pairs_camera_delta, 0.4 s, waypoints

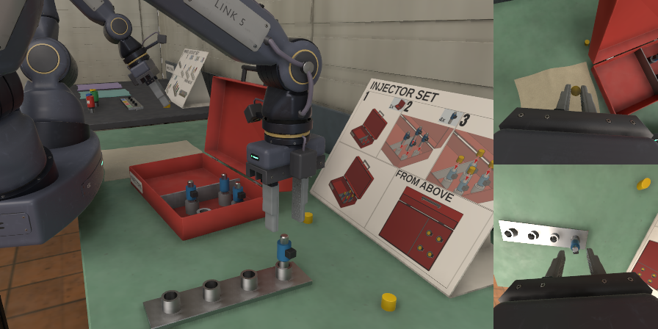R 58 79 598, 1 94 33, 81 -20 55, 42. L -230 -180 1129, 51 80 31, 7 33 -94, 18. Base. Camera 382, -1 -94 -33

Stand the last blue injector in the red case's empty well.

R: position x=-1 y=+49 z=+17 rotation rx=+0.0 ry=+0.0 rz=+0.1 | L: position x=+0 y=+0 z=+0 grip=-9 | base forward=+0 left=+0 turn_left=+0.0
